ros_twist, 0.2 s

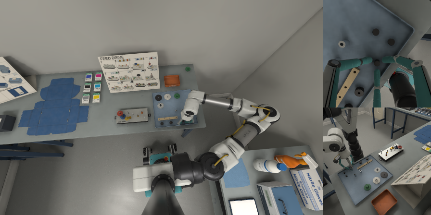R 347 -209 820, 0 0 -100, -100 -1 0, 27, tips 0 -20 200, 17 10 199, -17 10 199. Base. Camera 106 -16 1789, 36 -4 -93, -12 -99 0

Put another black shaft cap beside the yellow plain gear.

twist: {linear: {x: -0.001, y: 0.000, z: -0.006}, angular: {x: 0.00, y: 0.00, z: 0.00}}
gripper: {position: 0.026}
thumb: {thumb_x: 0.000, thumb_y: 0.000, thumb_z: 0.000}
index: {index_x: 0.000, index_y: 0.000, index_z: 0.000}
middle: {middle_x: 0.000, middle_y: 0.000, middle_z: 0.000}
cmd_vel: {linear: {x: 0.000, y: 0.000}, angular: {z: 0.00}}
